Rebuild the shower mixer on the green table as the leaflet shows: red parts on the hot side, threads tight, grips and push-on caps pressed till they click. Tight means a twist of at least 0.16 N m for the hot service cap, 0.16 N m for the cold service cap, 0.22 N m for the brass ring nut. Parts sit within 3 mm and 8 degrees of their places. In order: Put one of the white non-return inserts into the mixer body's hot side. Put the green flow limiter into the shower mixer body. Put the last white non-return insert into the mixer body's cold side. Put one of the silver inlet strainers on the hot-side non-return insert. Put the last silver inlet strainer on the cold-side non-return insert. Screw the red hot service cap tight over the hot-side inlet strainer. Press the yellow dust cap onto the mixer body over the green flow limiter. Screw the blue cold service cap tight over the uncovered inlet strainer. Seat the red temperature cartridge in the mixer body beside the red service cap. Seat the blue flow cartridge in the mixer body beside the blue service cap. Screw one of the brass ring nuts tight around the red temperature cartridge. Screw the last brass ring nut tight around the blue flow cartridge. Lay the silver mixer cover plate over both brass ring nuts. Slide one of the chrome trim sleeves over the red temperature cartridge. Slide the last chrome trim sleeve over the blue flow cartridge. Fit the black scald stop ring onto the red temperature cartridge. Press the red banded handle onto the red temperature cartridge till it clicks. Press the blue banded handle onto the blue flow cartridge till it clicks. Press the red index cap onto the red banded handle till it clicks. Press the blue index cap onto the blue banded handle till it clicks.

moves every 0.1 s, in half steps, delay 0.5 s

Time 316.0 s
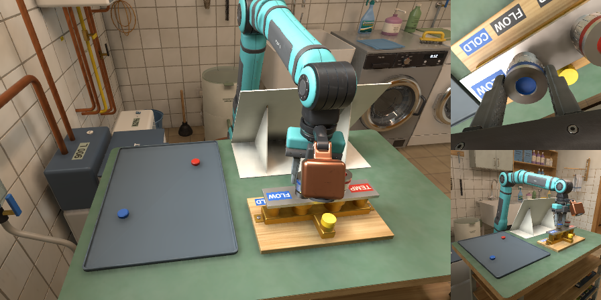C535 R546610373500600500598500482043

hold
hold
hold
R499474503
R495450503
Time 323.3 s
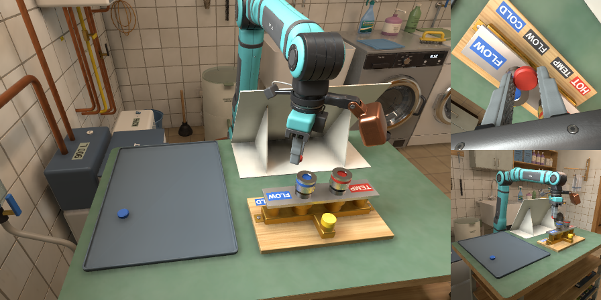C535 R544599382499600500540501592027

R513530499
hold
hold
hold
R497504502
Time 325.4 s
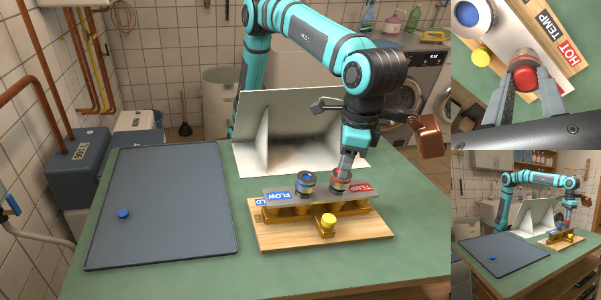C535 R567605376500600500532500595027

R499496503500500500511
hold
R499498503
hold
hold
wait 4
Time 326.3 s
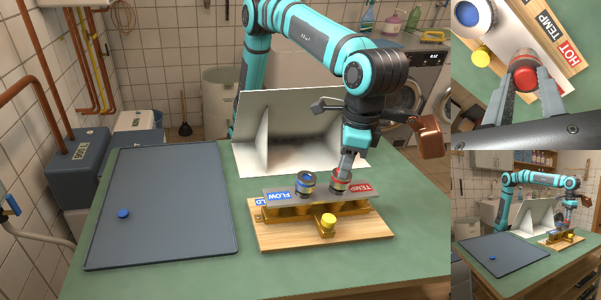C535 R567605376500600500532500595027

R494474501
R482454501500500500505
R447446501
R409462499
R379492499
R370516499
R368532500
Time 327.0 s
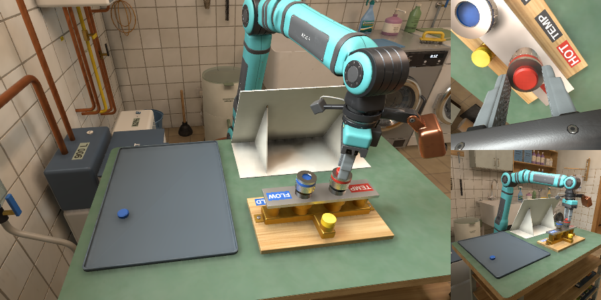C535 R567603376500600500532500595038

R368536500
R368536500
R367536498498500501500
R367538498
R367538498
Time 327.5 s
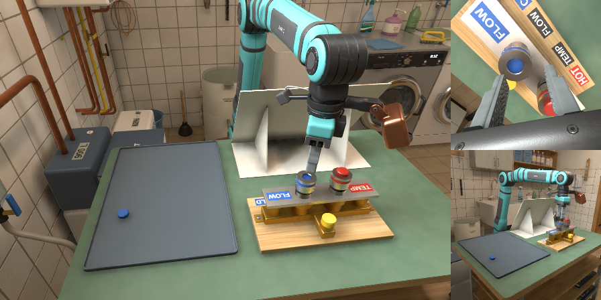C535 R546600376500600500532500595043

R370538499
R370538499
R370536499
R370536499
R370536499
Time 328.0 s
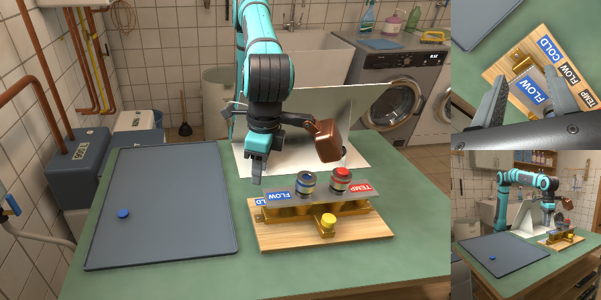C535 R520607375500600500532500595043

R370538499
R370540499
R370538499
R370536499
R370536499
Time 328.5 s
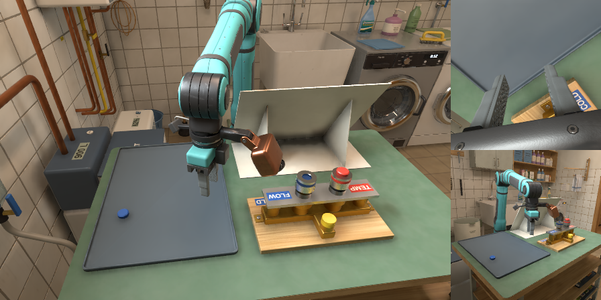C535 R491616375501600500532500595043

R372536498
R376536498
R398528499
R424522500
R459508501
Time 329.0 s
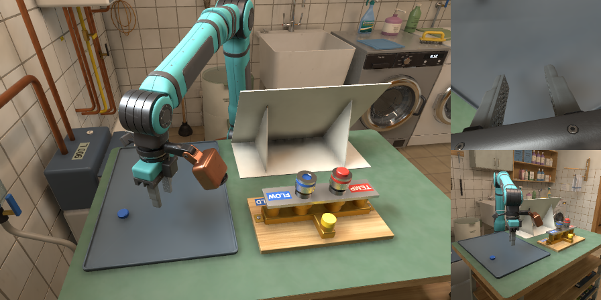C535 R459625374501600500532500595043

R482502501
hold
hold
hold
hold
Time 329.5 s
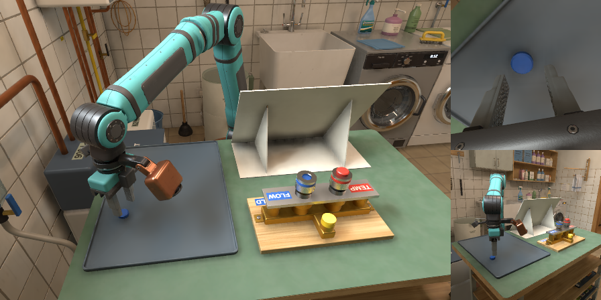C535 R436632374500600500532500595043

R504496502
hold
R504496502
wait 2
R501510502500498500500
R501524502
R501530502
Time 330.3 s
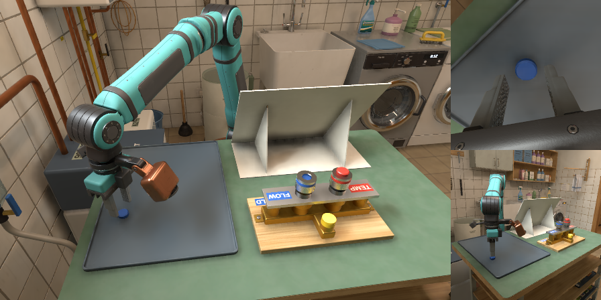C535 R435633374500600500532500595043

R501524502500500500500
R502514503
hold
hold
hold
R501498502500500500472
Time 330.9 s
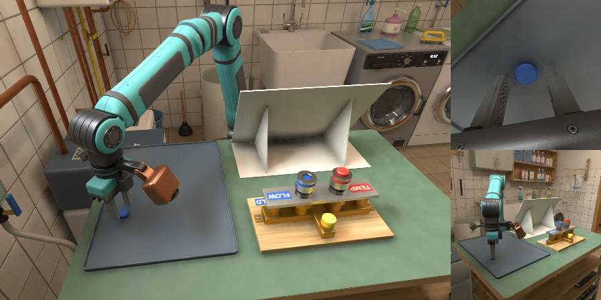C535 R435636374500600500531500595043

hold
hold
hold
hold
hold
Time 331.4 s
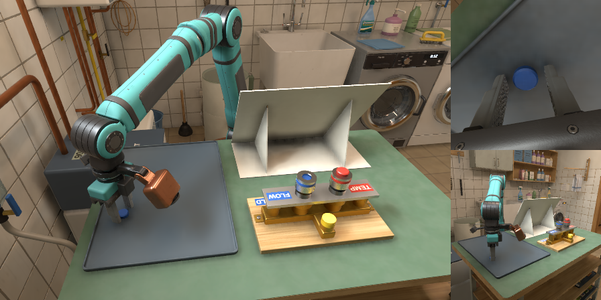C535 R435638374500600500531500595043

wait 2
R517480502
R538464501
R574450501
R603446502
R624448502
R631448503
R633450502499502498500
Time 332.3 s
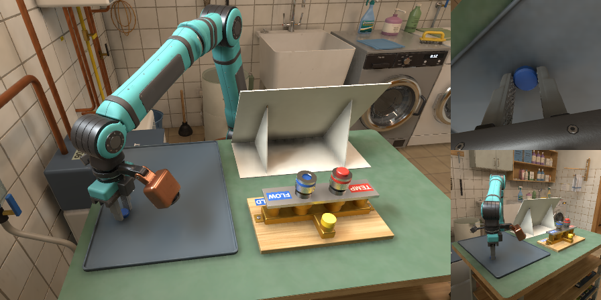C535 R435638374500600500531500595027

R633450502
R633450502
R633450502
R633450502
R632450500500502500500
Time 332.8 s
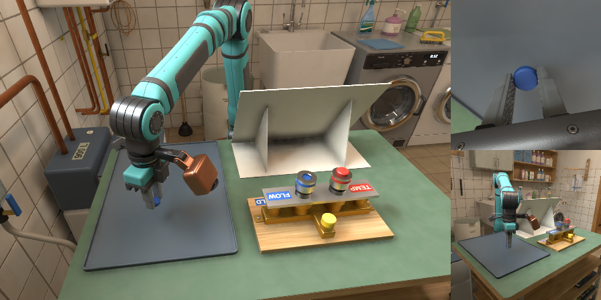C535 R460626374499600500531500595027

R633448502
R633450502
R633450502
R630450501501502497500
R630450501
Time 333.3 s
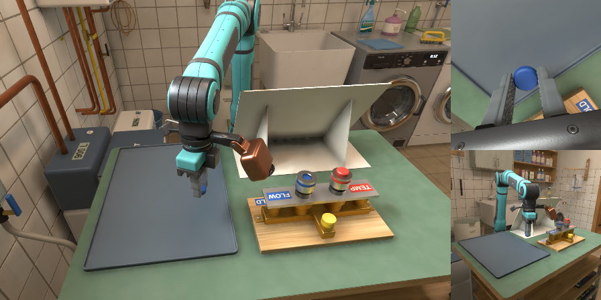C535 R485617373500600500532500595027

R630450501
R633456502
R628464502
R603488502
R570510501
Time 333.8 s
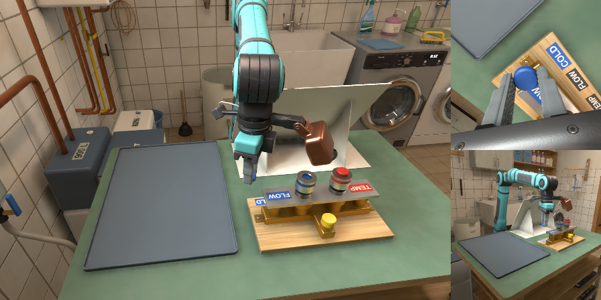C535 R514607373499600500533500594027

R535516500
R514510501
hold
hold
R498498501
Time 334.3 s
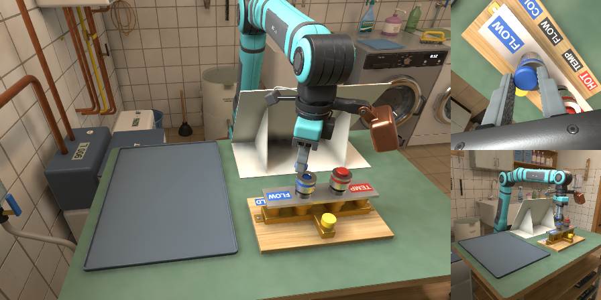C535 R544599373499600500533500594027

hold
hold
R498498501
R497498502
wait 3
R499502503
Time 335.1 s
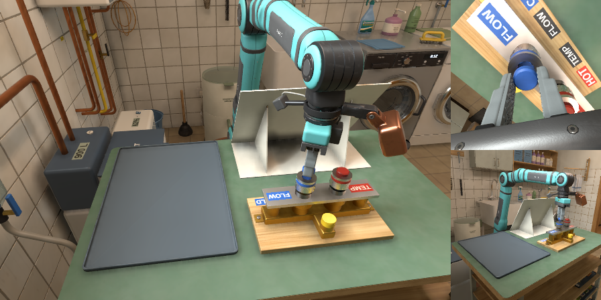C535 R547601373500600500533500594027

R499508503
R499512503
R501514502498502501500
R501512502
R501512502
R498512501
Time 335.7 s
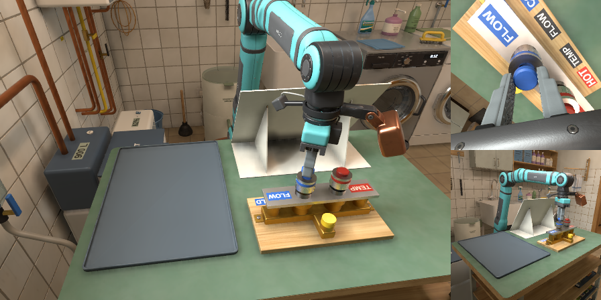C535 R546601373500600500533500594027

R498516501
R498514501
R498516501
hold
hold
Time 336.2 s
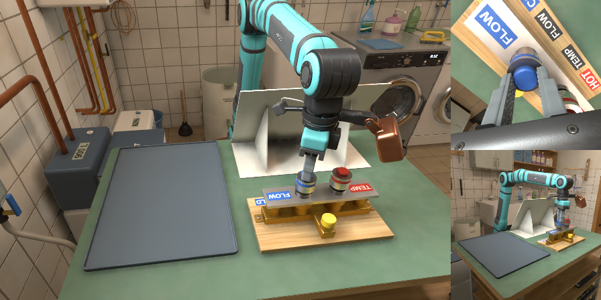C535 R546604373500600500534500594027

R498504501
R498496501
R498494501
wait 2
R498496501500498500511
hold
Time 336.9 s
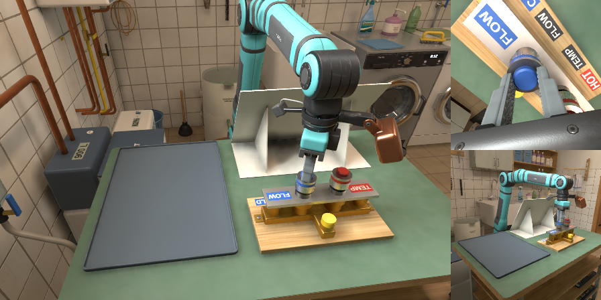C535 R546605373500600499534501594027

R498498501
hold
hold
hold
hold
hold
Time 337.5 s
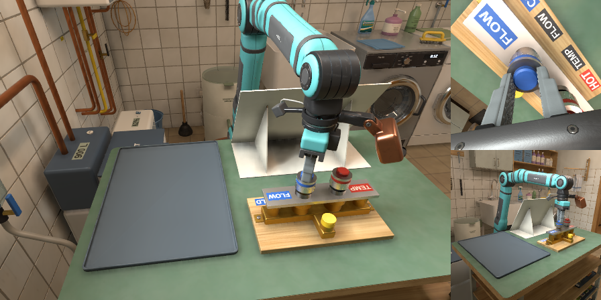C535 R546605373500600500534500594027

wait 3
R500496504
hold
hold
R501498502
hold
hold
R499478503
R498458508
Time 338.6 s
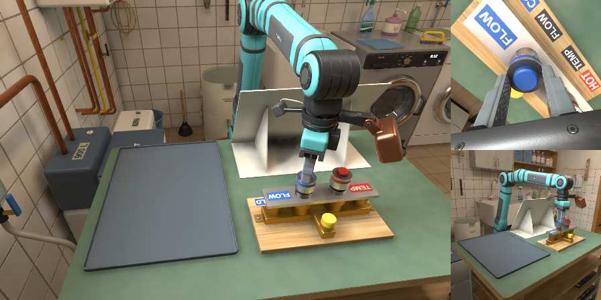C535 R546605373500600500533500594038

R496432525
R492418546500500500540
R489410564500500500540
R487410577500500500540
R488416579500502500537
R487420577
R491436563
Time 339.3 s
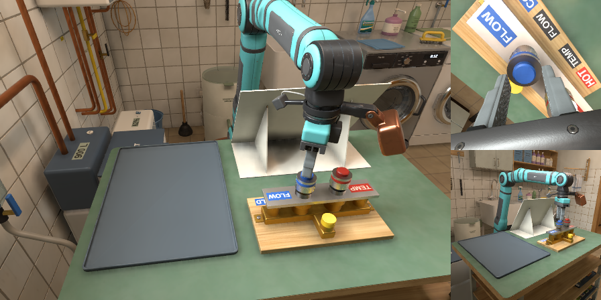C535 R546599374500600500533500594038

R492454546
R496474525
hold
hold
hold
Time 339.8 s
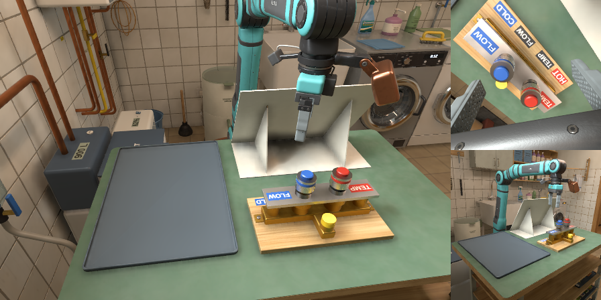C535 R544580390500600500534500594100

hold
hold
hold
hold
hold
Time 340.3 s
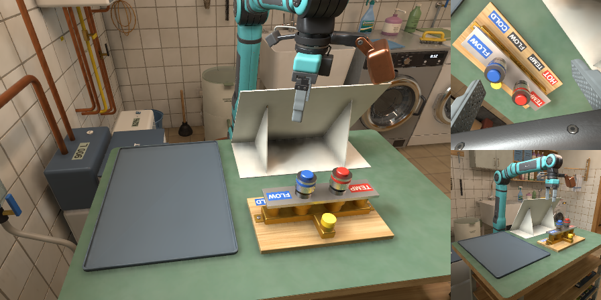C535 R543575396500600500534500594100

hold
hold
hold
hold
hold
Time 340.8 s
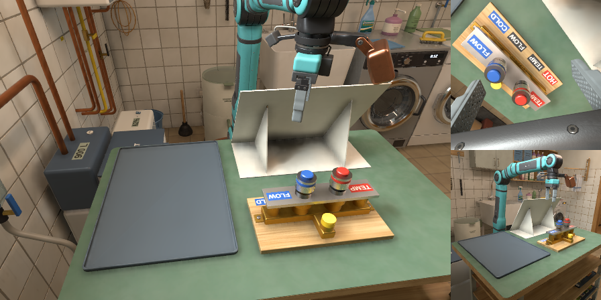C535 R543575396500600500534500594100

hold
hold
hold
hold
hold
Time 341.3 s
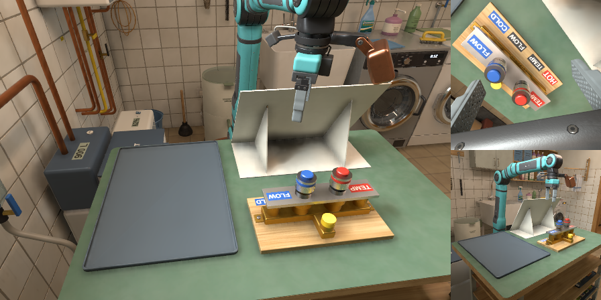C535 R543575396500600500534500594100

done
